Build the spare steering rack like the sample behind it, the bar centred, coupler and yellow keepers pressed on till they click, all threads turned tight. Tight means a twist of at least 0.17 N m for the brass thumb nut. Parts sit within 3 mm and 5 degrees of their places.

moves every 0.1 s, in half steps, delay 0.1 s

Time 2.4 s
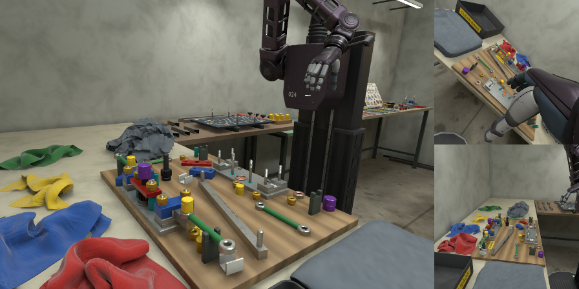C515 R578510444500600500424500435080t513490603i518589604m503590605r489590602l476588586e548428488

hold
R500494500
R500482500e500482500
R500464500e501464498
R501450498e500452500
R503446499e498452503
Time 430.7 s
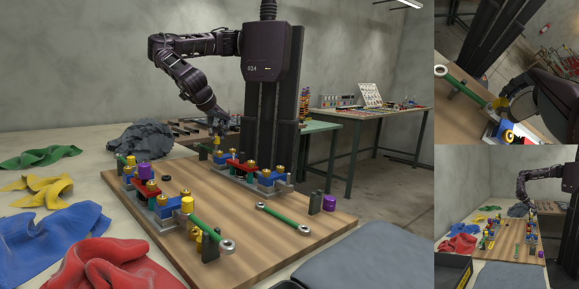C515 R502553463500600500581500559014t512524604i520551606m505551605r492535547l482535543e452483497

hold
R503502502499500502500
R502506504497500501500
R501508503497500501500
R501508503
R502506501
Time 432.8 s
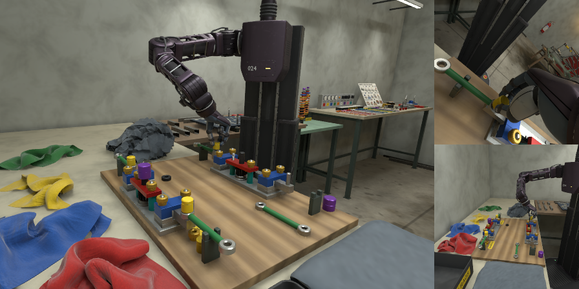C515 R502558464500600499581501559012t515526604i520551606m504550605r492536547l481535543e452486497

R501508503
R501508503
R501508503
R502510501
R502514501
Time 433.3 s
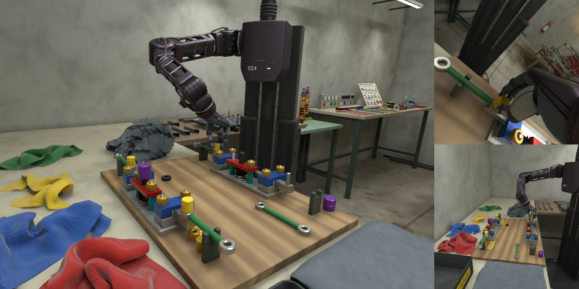C515 R502559464500600499581501559012t513526604i520551606m505551605r492536547l481535543e452486497

R502516501
R502518501
R502520501
R500520500t508545467i495473485m499477486
R500522500
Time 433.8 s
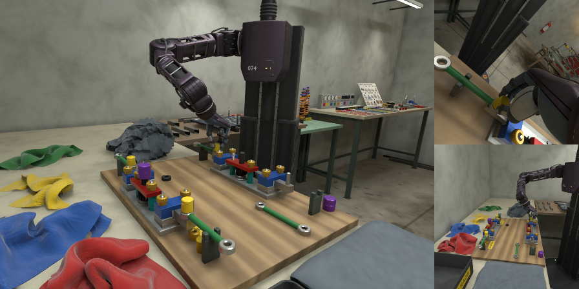C515 R502560464500600498581501559012t513526604i520550605m505551604r492536547l481535543e453487497

R500524500
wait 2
R500518500t506542474i495477488m499481489
R500512500t505536481i496480491m500484492r499501499
R500508500t503529488i497484494m500488495
R500504500t502521493i497488496m500492497
R502500501t502515496i498491497m502495498
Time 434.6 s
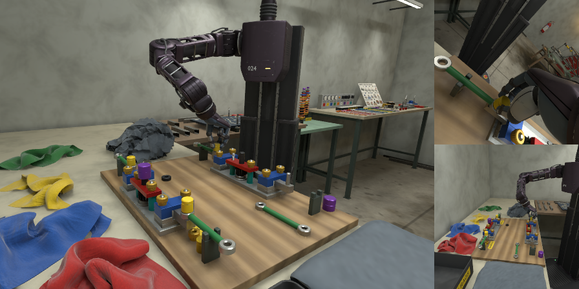C515 R502560464500600499581501559013t513525604i522550606m504551604r491537546l481535542e453487497

R501496503t501513496i497492497m501496498
R502496501t501512497i498493498m500497499
R502494501t501510497i498494498
R502492501t501509498m500497499
R502492501i498494498r500499501
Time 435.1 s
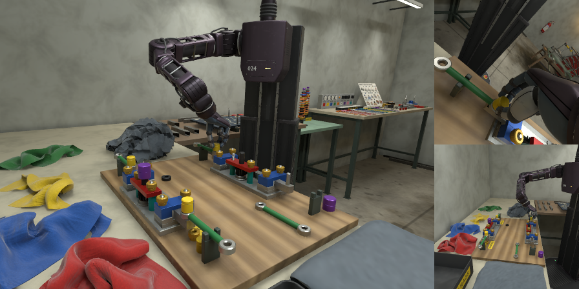C515 R502559464499600499581501559015t512524604i521551606m505552605r491537546l481535542e452487497

R502492501t501508498l501500501
R503492502m500497499
Rt502508498i499494498r500500501l501499501
hold
Ri499495498
Rr500500501l500500501
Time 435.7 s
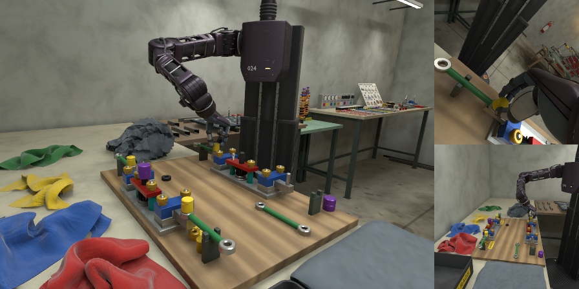C515 R502558464500600499581501559016t513523605i520551606m505552605r491536548l482534544e452486497

Rt501508498
Rt501504499i500497499m500499499
Rt500499500i500500501m500499500r500500499l500500499
Rt500498500i500502500m500502500r500500499
Rt500496500i500504500m500504500
Rt500494500i500509499m500508500r500500501l500500501
Rt500496500i500507500m500506500r500500503l501498502
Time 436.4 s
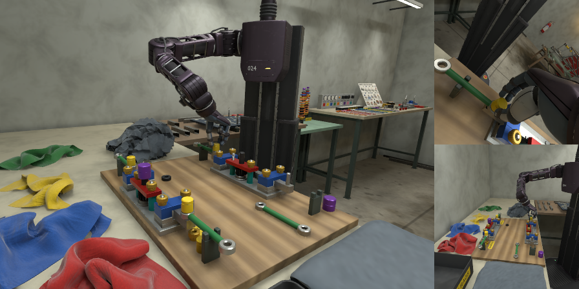C515 R502558464500600499581501559022t513520605i521554606m505555605r491536548l481534543e452486497

Rt500499500m500503500l501499504
Rt500501500i499500500r500498505
R502490501t500502500l500500502e498490499
R502470501l500500501e496478500
R503456499r500500502l500500501e492470502
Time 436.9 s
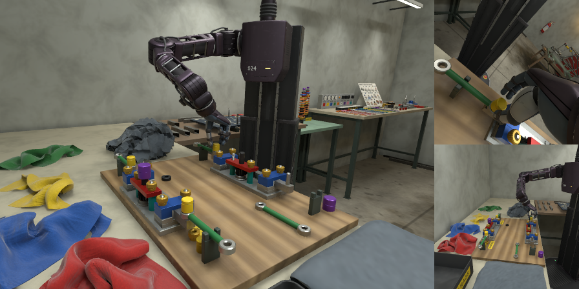C515 R502557464500600499581501559029t513518605i520560606m505560606r491534554l482533548e452486497

R503454502l500500501
R502466501l500500501
R502482501l500500501
hold
Rl501500501
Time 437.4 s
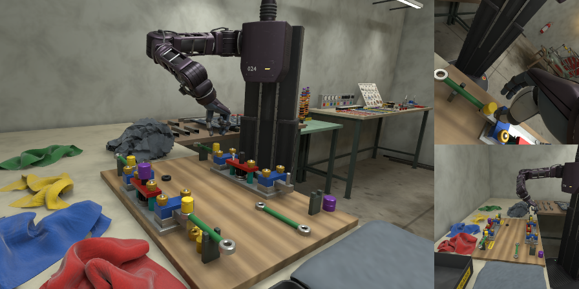C515 R502549464499600499581501559028t513519605i520559606m505560606r491534555l482533549e450480498

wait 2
B502504500
B506510500
B511518500
B515525500
B519533500
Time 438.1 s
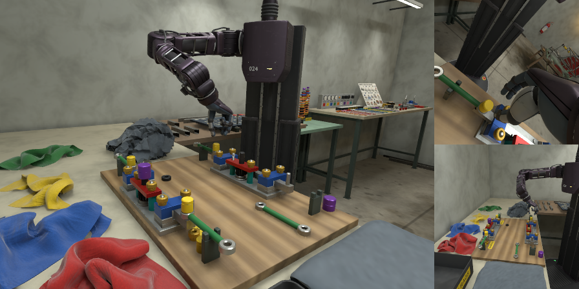C515 R504549461500600498581501559028t513519605i520559606m505560606r492534555l482533550e453480494

B522539500
B525544500
B529549500
B531553500
B533557501
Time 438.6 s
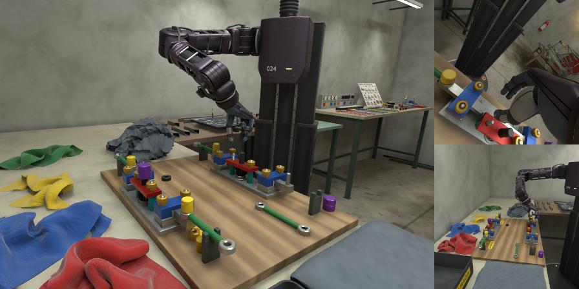C515 R519549440499600499581501559028t513519605i520559606m505560606r492534555l482533550e467480474

B534559501
B536561500
B536562500
B536562500
B535560501
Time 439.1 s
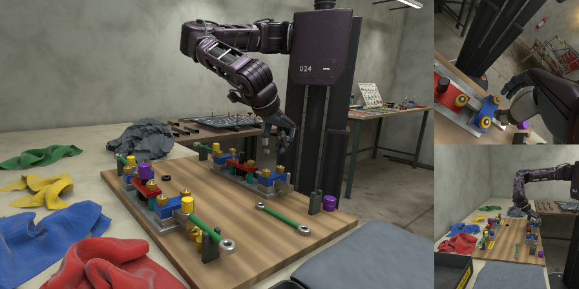C515 R543549407500600499581501559028t513519605i520559606m505560606r492534555l482533550e494480438

B534559501
B533556500
B531553500
B528547500
B525542500
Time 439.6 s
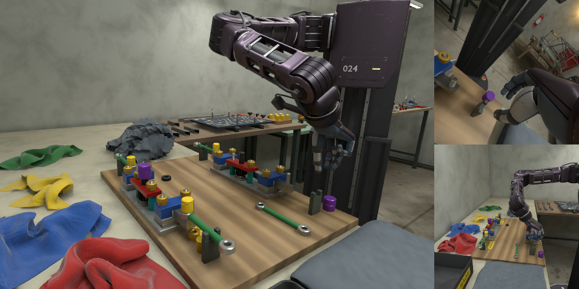C515 R562549381499600499581501559028t513519605i520559606m505560606r492534555l482533550e510480415

B521536500
B517530500
B513523500
B510516500
B505509500
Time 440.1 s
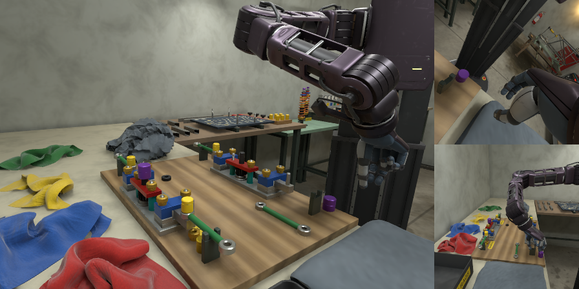C515 R574549364499600499581501559028t513519605i520559606m505560606r492534555l482533550e522480398

hold
hold
hold
hold
hold
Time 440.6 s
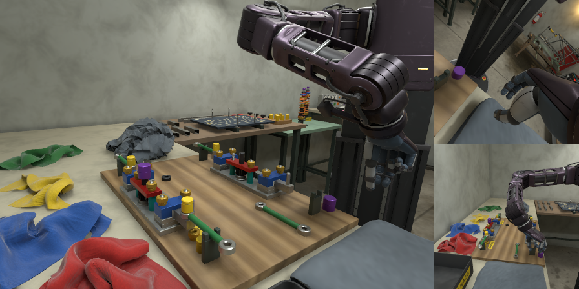C515 R575549362500600499581501559028t513519605i520559606m505560606r492534555l482533550e524480396

hold
hold
hold
R482506510t500504499i500497499m500498499
R461518518t501509498i500495499m500496499r500500499l500500499
